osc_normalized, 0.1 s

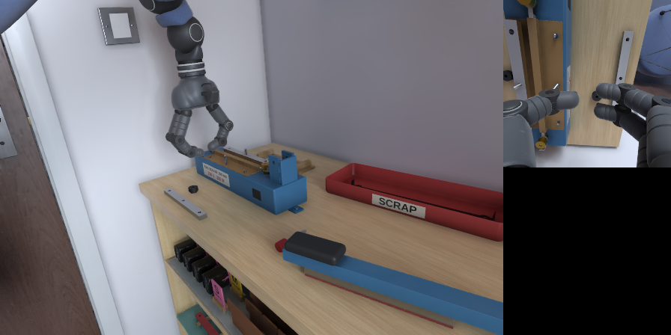R 631 100 109, 1 -1 -100, -100 5 -1, 20, tips 0 -22 159, 15 21 160, -15 21 160. Camera 263 -570 339, 56 75 -35, 77 -62 -10

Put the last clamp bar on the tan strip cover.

[-0.130, -0.001, -0.037, 0.000, 0.000, 0.000, 0.73, 0.000, 0.000, 0.000, 0.000, 0.000, 0.000, 0.000, 0.000, 0.000]
